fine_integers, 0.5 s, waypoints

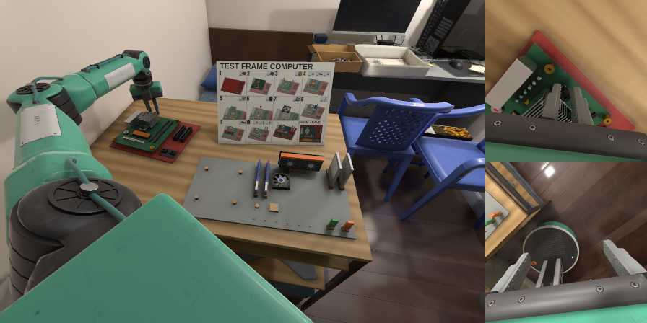R 441 -235 284, 0 0 -100, 0 -100 0, 110. L 460 834 59, 0 0 -100, 83 -56 0, 17. Base. Head 40 47. Camera 115 53 574, 52 44 -73, 64 -77 0
44137,-23510,28367,31411,-1,-34,11000,46010,83382,5859,-27696,-14761,34,1710,0,0,0,6970,8218

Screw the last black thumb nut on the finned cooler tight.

44153,-23497,28360,31419,2,-21,11000,46154,83153,5883,-29716,-10089,-49,1010,1,6,1,6968,8218
